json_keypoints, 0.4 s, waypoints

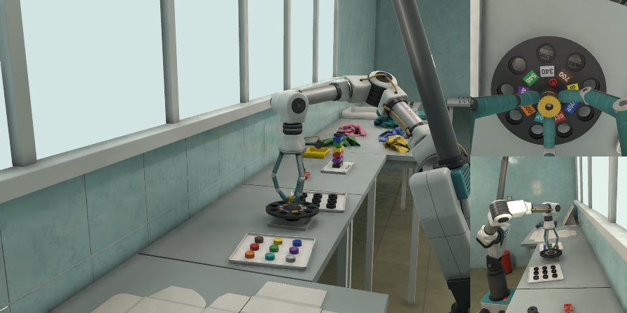R 551 -88 902, 0 0 -100, 10 99 0, 26, tips 0 -19 198, 17 10 200, -17 10 200. Base. Camera -80 1295 1361, 51 -84 -21, -86 -51 -2
{"arm": {"points": [551.5, -88.0, 1022.0, 549.0, -110.8, 902.0, 553.6, -65.1, 902.1], "thumb": [0.0, -18.7, 198.4], "index": [16.8, 10.2, 199.9], "middle": [-16.7, 10.5, 199.8]}, "base": [0.0, 0.0, 0.000]}

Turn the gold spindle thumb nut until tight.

{"arm": {"points": [550.7, -86.9, 1022.3, 551.7, -114.1, 902.4, 550.6, -60.5, 902.3], "thumb": [0.0, -22.2, 199.1], "index": [20.8, 11.8, 199.2], "middle": [-20.9, 11.7, 199.1]}, "base": [0.0, 0.2, 0.000]}
